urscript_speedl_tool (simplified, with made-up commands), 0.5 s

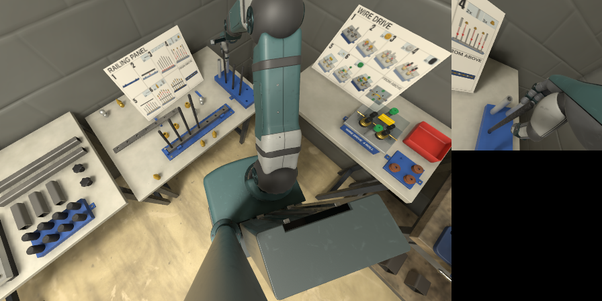R -2 592 743, 0 100 0, -18 0 98, 39, tips 15 20 124, 24 74 125, 7 74 125. Base. Camera 814, 0 93 36, 100 0 0

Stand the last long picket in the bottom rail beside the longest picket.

speedl(in_tool([0.008, -0.002, -0.001, 0.00, 0.00, -0.01]), a=5)
rq_move(167)
set_thumb([0.000, 0.012, 0.000])
set_index([0.000, -0.008, 0.000])
set_middle([-0.001, -0.010, -0.001])
set_base([0.000, 0.000, 0.000])
